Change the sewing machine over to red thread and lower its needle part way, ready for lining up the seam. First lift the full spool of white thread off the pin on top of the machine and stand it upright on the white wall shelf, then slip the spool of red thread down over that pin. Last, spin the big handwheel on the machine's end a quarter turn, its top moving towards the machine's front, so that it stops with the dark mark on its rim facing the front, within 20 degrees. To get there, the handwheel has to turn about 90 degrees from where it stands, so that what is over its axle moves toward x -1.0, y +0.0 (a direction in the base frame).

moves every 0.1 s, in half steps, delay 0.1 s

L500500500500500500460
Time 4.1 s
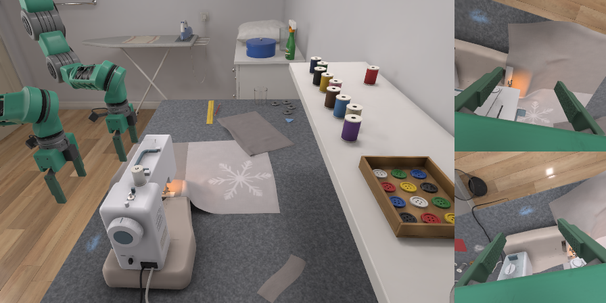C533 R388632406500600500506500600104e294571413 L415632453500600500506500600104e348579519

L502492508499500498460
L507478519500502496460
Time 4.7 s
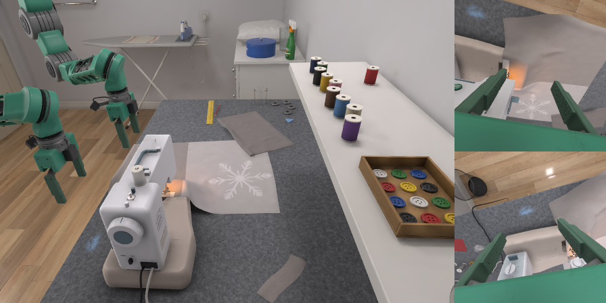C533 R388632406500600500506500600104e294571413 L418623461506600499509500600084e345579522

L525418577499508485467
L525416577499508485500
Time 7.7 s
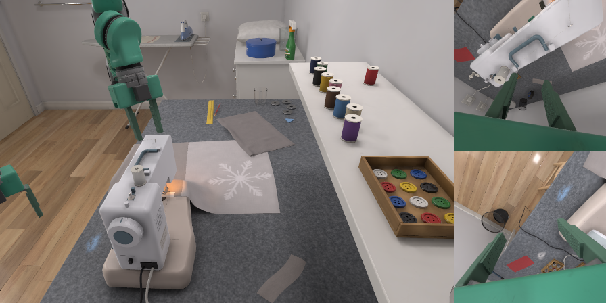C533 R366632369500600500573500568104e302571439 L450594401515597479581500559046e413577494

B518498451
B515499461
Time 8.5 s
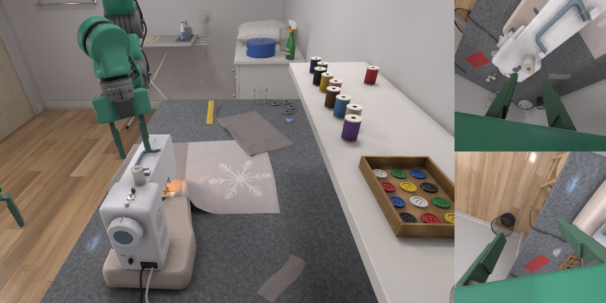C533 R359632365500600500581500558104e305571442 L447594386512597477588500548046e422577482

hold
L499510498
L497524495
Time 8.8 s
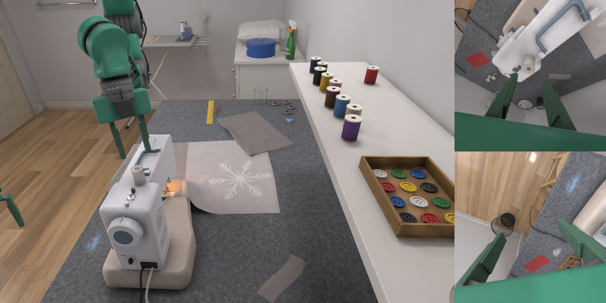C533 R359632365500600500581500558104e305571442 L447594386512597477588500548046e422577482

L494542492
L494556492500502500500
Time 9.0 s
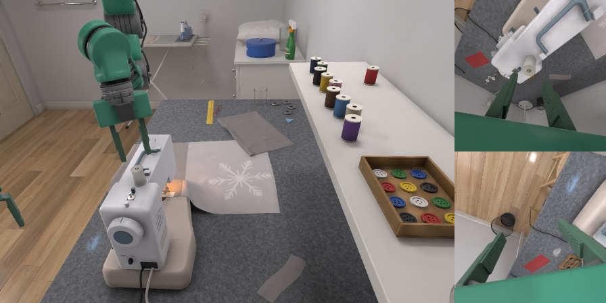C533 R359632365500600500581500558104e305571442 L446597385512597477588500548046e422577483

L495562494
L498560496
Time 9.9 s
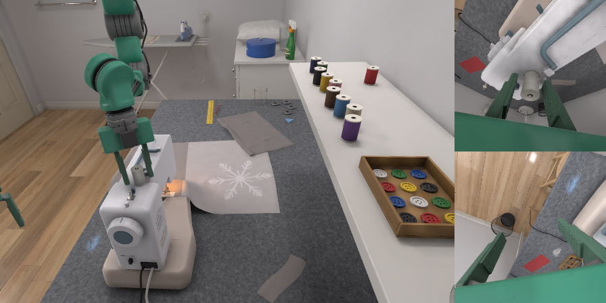C533 R359632365500600500581500558104e305571442 L446611384512597477588500547046e421579487

L500500500500500500460
L500500500500500500460
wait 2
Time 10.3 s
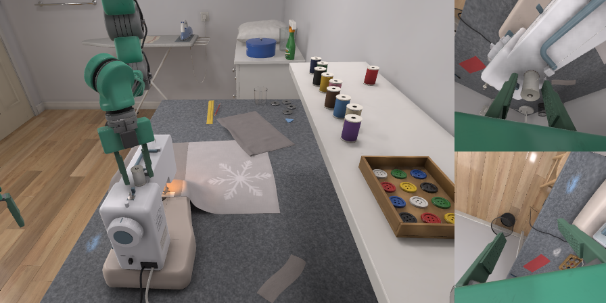C533 R359632365500600500581500558104e305571442 L446611384512597477588500547043e421579487

L500500500500500500461
hold
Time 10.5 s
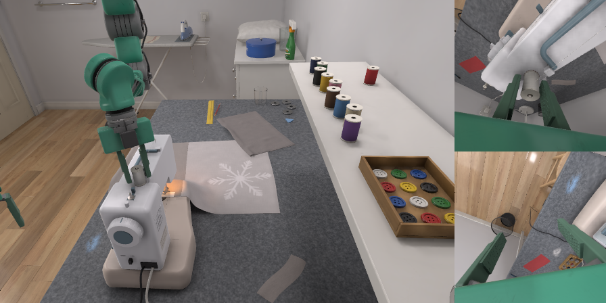C533 R359632365500600500581500558104e305571442 L446611384512597477588500547028e421579487

hold
hold
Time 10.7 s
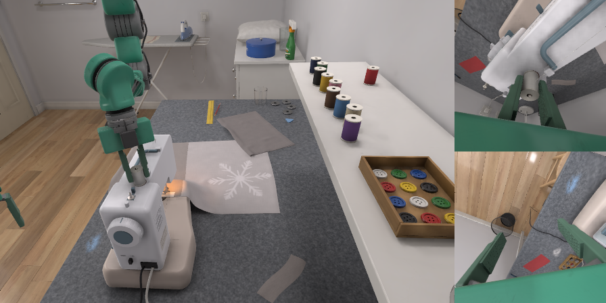C533 R359632365500600500581500558104e305571442 L446611384512597477588500547027e421579487

hold
L500490500
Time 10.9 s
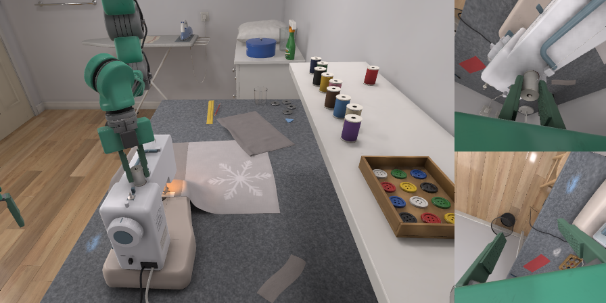C533 R359632365500600500581500558104e305571442 L446611384512597477588500547027e421579487

L500470500
L500446500
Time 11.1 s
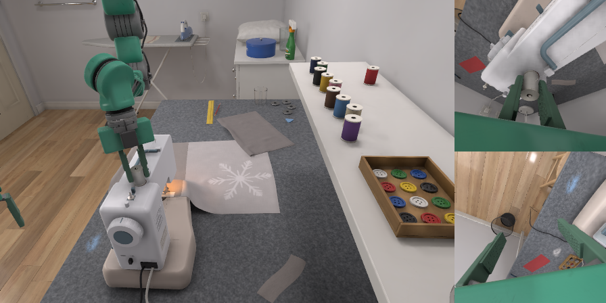C533 R359632365500600500581500558104e305571442 L446611384512597477588500547027e421579487

L502428499
L513416503500498500500
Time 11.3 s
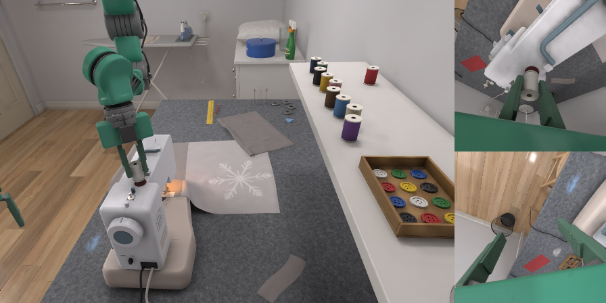C533 R359632365500600500581500558104e305571442 L446607384512597477588500547027e421579486

L536408509500492500500
L564414517500486500500
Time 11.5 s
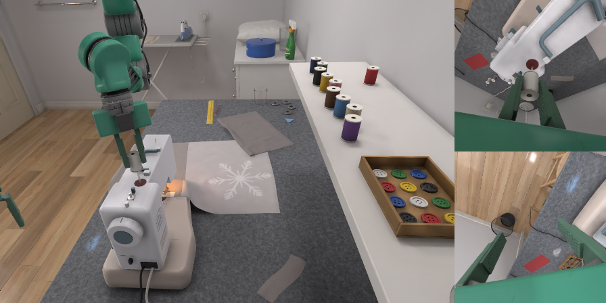C533 R359632365500600500581500558104e305571442 L446599384512596477588500547027e422578483

L593428526502482499500
L608444529502480499500
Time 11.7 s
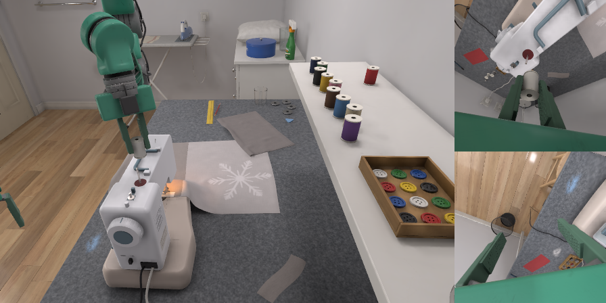C533 R359632365500600500581500558104e305571442 L451590386513596477586500551027e422576480

L613450531500478500500
Re500502500 L615452530500478500500e517462476
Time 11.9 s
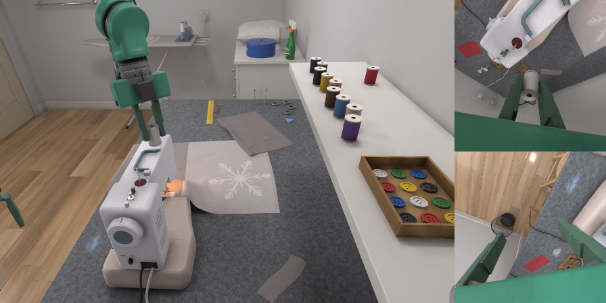C533 R359632365500600500581500558104e305571442 L464583389515597479582500557027e424572476

L616452532500478500500
L614450533501478497500
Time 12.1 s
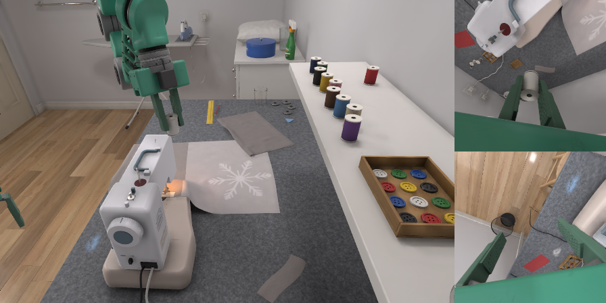C533 R359632365500600500581500558104e305571442 L472580391515597479579501562027e425571474

L613450531501478497500
L613450529501478497500
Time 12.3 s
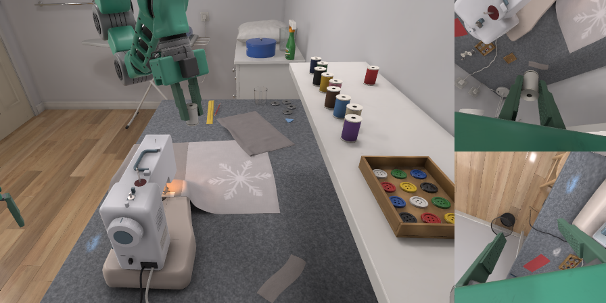C533 R359632365500600500581500558104e305571442 L483575395517597481574501567027e428567472

L613450531500476500500
L613450531499476498500
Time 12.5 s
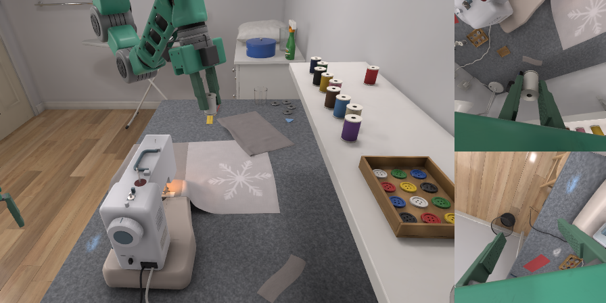C533 R359632365500600500581500558104e305571442 L494571397518597482569500572027e432563468

L613450531499478498500
L613452531501478497500
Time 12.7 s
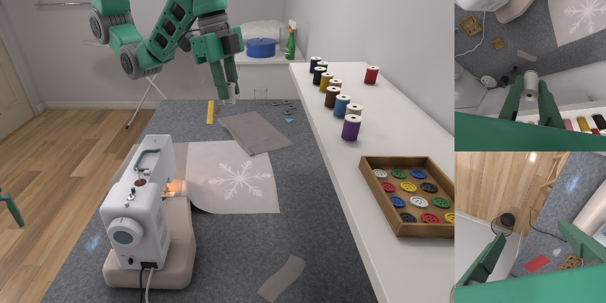C533 R359632365500600500581500558104e305571442 L505566401519597484563500578027e437559465

L613454531501478497500
L615458530499478498500
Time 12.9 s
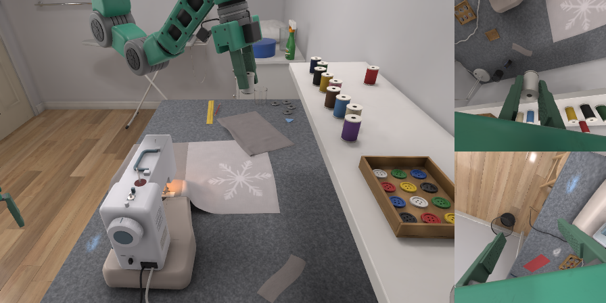C533 R359632365500600500581500558104e305571442 L515561404521597485557500582027e443555462

L618462531499478498500
L619468533499478498500
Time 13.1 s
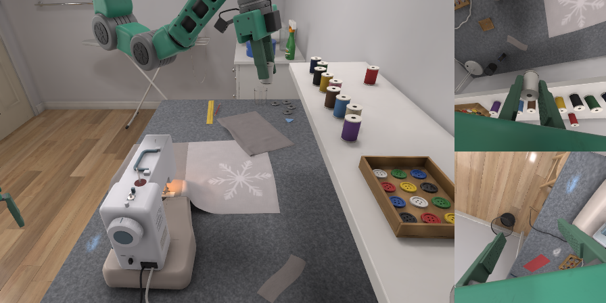C533 R359632365500600500581500558104e305571442 L526557407522597487551500586027e450551460

L621474532501478497500
L622482531499476498500
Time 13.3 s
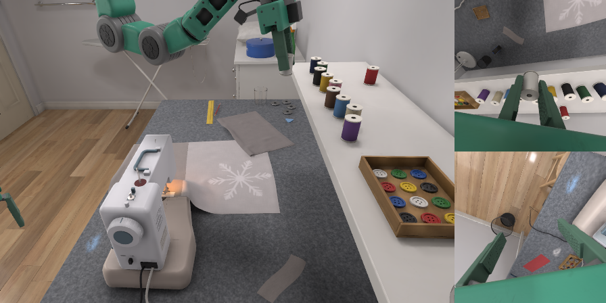C533 R359632365500600500581500558104e305571442 L540553411523597489543500590027e461545458

L622490531499478498500
L623500533499478498500
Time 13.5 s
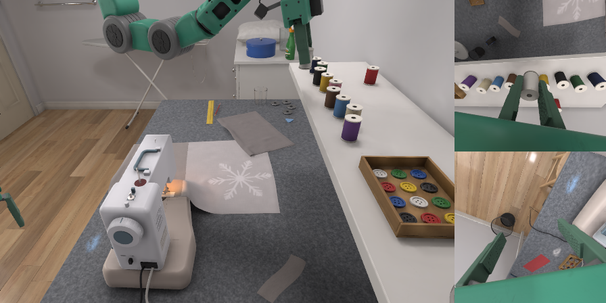C533 R359632365500600500581500558104e305571442 L549552413523597491538500592027e465543457

L621510532501478497500
L605530526501480497500
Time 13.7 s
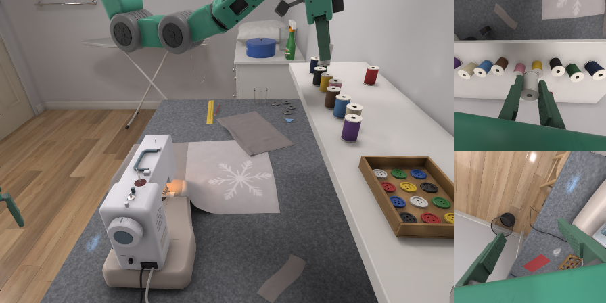C533 R359632365500600500581500558104e305571442 L561552417523597492531500595027e472539456

L579558519501486497500
L547574510
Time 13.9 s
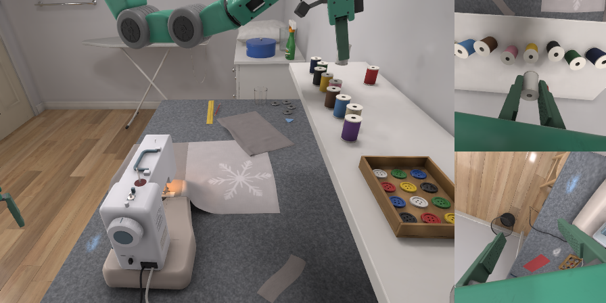C533 R359632365500600500581500558104e305571442 L571553420524597494524500597027e479535456

L521570503498496496500
L505546497
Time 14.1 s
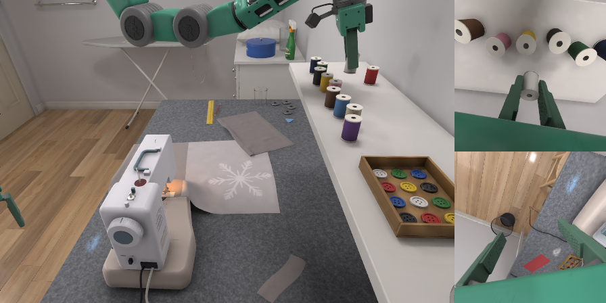C533 R359632365500600500581500558104e305571442 L577560421524597495522500598027e481537457

L501524497499500498500
L499508498
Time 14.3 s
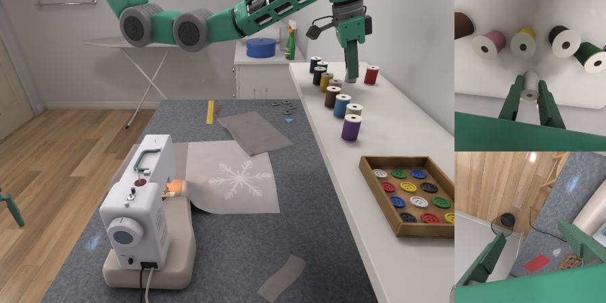C533 R359632365500600500581500558104e305571442 L577565421525597495520500598027e480540457

L501500497
hold
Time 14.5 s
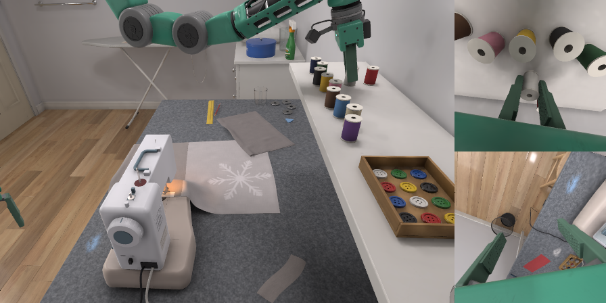C533 R359632365500600500581500558104e305571442 L577566421526597495521500598027e480540457

hold
hold
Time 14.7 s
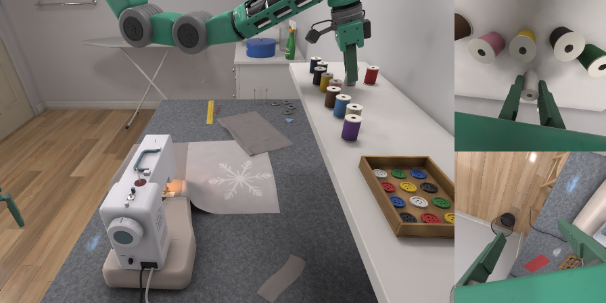C533 R359632365500600500581500558104e305571442 L577566421525597495521500598027e480540457

L500502500
L500508500
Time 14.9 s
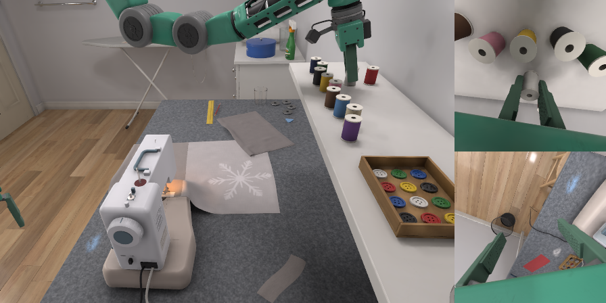C533 R359632365500600500581500558104e305571442 L577566421525597495521500598027e480540457

L500512500
L500514500
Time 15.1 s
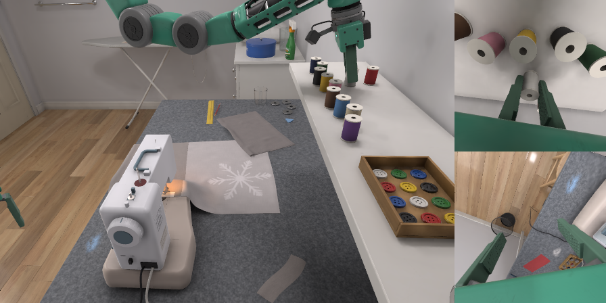C533 R359632365500600500581500558104e305571442 L577567421525597495521500598027e479540457

L500512500
L500514500
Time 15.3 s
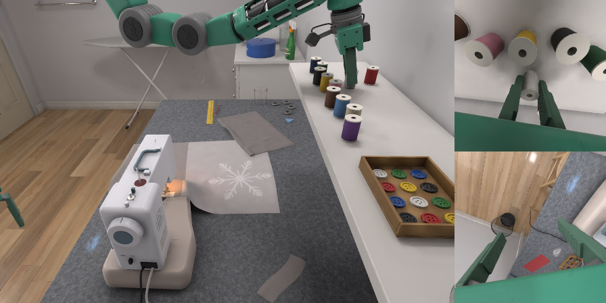C533 R359632365500600500581500558104e305571442 L577568421525597494521500598027e479541457

L500514500
L500514500
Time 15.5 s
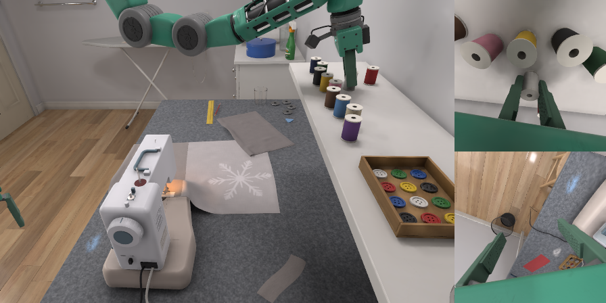C533 R359632365500600500581500558104e305571442 L577569421526597494521500598027e479541457

L498500501
hold
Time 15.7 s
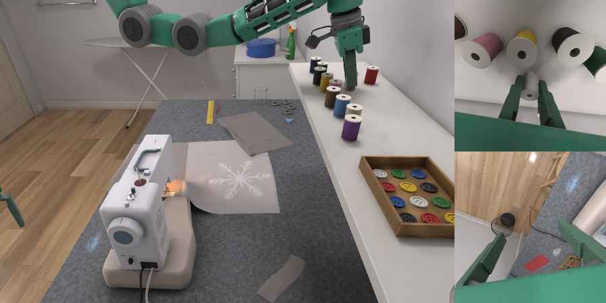C533 R359632365500600500581500558104e305571442 L578569421526596494521500598027e479542457

hold
hold
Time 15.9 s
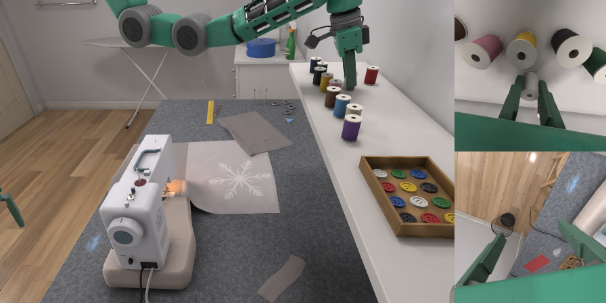C533 R359632365500600500581500558104e305571442 L577569421526597494521500598027e479542457

hold
hold
L500500500500500500519
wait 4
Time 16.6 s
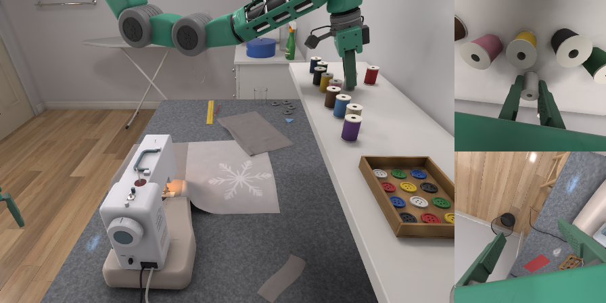C533 R359632365500600500581500558104e305571442 L577569421525597494521500598027e479542457

hold
hold
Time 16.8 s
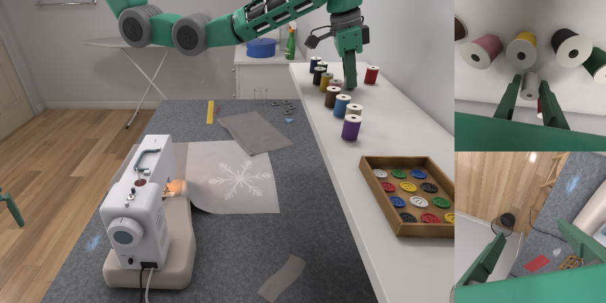C533 R359632365500600500581500558104e305571442 L577569421525597494521500598039e479542457

hold
L500494500
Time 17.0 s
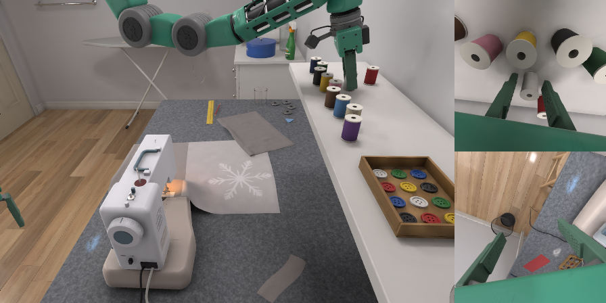C533 R359632365500600500581500558104e305571442 L577569421525597494521500598046e479542457

L500476500
L504452503
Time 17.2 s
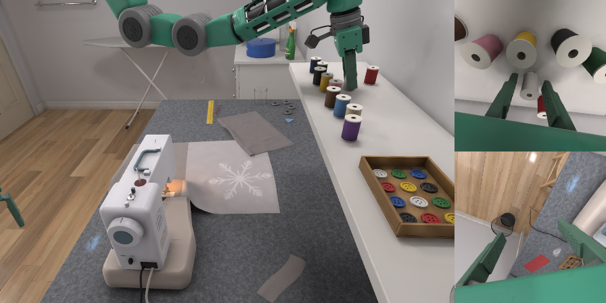C533 R359632365500600500581500558104e305571442 L577568421525597495521500598046e479541457

L514430506
L532428515
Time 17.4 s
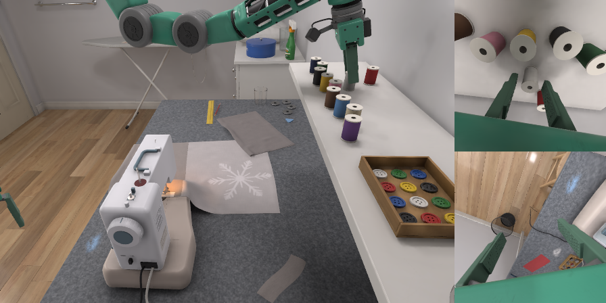C533 R359632365500600500581500558104e305571442 L578562421526597494521500598046e481537457

L563454529
L579486539
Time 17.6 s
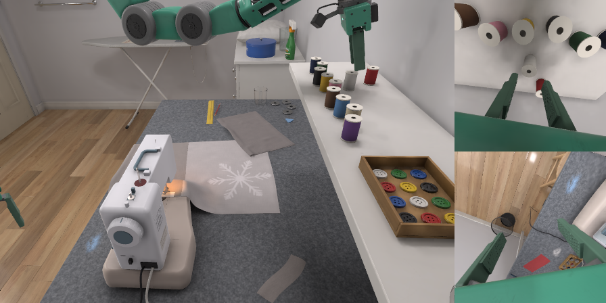C533 R359632365500600500581500558104e305571442 L581557423526597494521500598046e482534457

L574502537
L551502526
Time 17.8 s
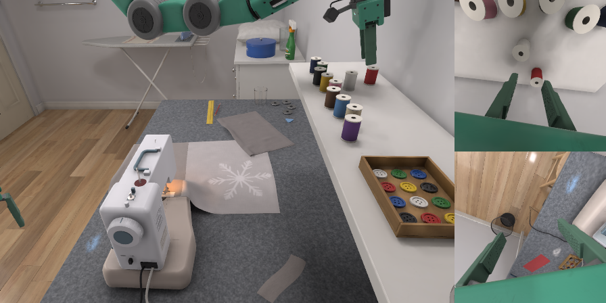C533 R359632365500600500581500558104e305571442 L589556427525597495521500598046e488529458

L525502514
L509502505
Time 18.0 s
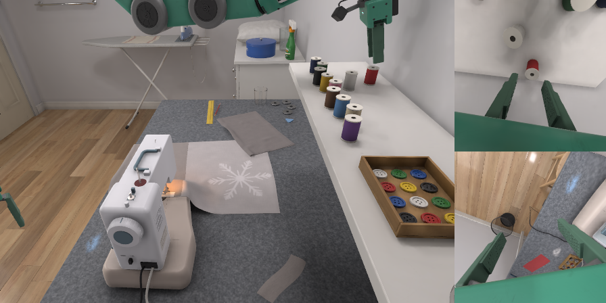C533 R359632365500600500581500558104e305571442 L593556429525597495521500598046e491525459

hold
hold
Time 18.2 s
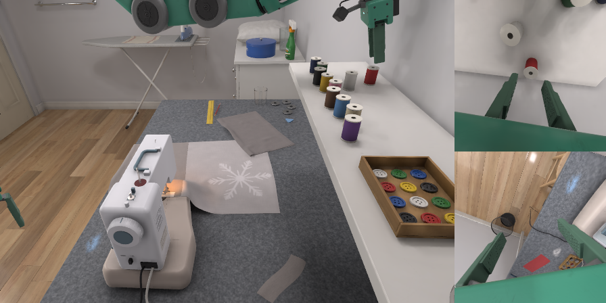C533 R359632365500600500581500558104e305571442 L594557429525597494521500598046e492524459

L500514500
L500530500
L499548498
